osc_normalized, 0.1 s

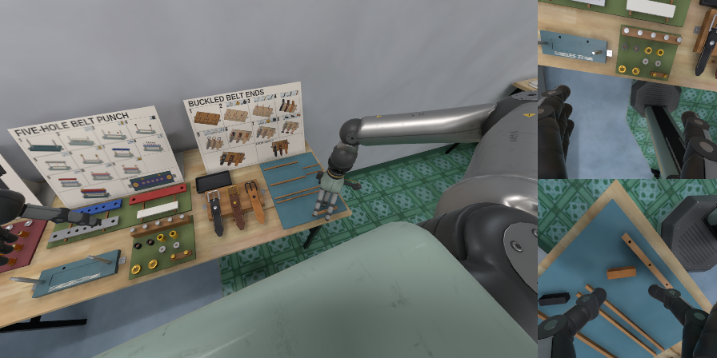R 381 -380 67, -4 2 -100, -74 67 4, 50, tips 0 -34 145, 23 103 129, 0 33 147, -23 103 129. L 399 338 347, 0 0 -100, 0 -100 0, 126, tips 0 76 145, 23 -74 147, 0 -74 147, -23 -74 147. Base. Head -22 54. Camera 121 -28 704, 54 -22 -81, -37 -93 0

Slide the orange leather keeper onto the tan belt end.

[-0.003, -0.021, -0.037, -0.003, 0.004, 0.016, 0.21, 0.000, 0.000, 0.000, 0.000, 0.000, 0.000, 0.000, 0.000, 0.000, 0.000, 0.000, 0.000, 0.000, 0.000, 0.000, 0.000, 0.000, 0.000, -1.00, 0.000, 0.000, 0.000, 0.000, 0.000, 0.000, 0.000, 0.000, 0.000, 0.000, 0.000, 0.000, 0.000, 0.000, 0.000, 0.000, 0.000]
